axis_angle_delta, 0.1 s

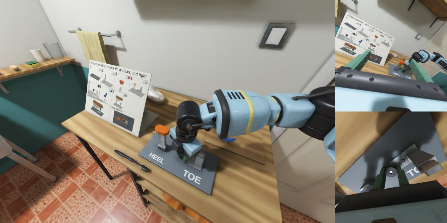R 464 -87 30, 0 1 -100, -86 -51 0, 30. L 403 338 293, 76 -65 -7, -61 -74 26, 110. Base. Camera 217 -7 465, 77 -7 -64, -8 -100 0

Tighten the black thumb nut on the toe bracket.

right position: 0.0 0.0 0.0; rotation: 0.01 0.02 -1.00 0.5; gripper: 4.3
left position: 0.0 0.0 0.0
base: 0.0 0.0 0.0
